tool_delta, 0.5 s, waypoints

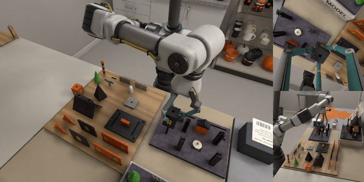R 142 490 334, -4 100 2, -90 -4 44, 43, tips 0 -22 198, 26 16 199, -27 16 199. Base. Camera 651, 1 74 68, 100 -1 0

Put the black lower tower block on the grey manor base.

R500497573500500500484t500503499i478495494m522495494 B500500500
